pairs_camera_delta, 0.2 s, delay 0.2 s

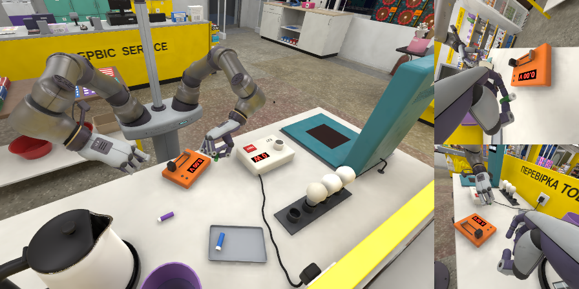R -252 60 618, 6 51 86, 97 18 -18, 7, tips 17 31 113, 25 71 115, 6 36 98, -11 31 88. L -2 57 731, -2 98 20, 96 -4 27, 0, tips 17 -37 113, 24 -62 114, 6 -32 83, -11 -29 73. Camera 600, 2 -77 -64

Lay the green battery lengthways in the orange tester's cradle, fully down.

R: position x=+0 y=+0 z=+0 grip=-1 thumb thumb_x=+0 thumb_y=+0 thumb_z=+0 index index_x=+0 index_y=+0 index_z=+0 middle middle_x=+0 middle_y=+0 middle_z=+0 ring ring_x=+0 ring_y=+0 ring_z=+0 | L: position x=-63 y=-11 z=+11 rotation rx=-0.2 ry=+12.8 rz=+10.9 thumb thumb_x=+0 thumb_y=-2 thumb_z=-2 index index_x=+0 index_y=+4 index_z=-2 middle middle_x=+0 middle_y=+0 middle_z=+2 ring ring_x=+0 ring_y=+0 ring_z=+3
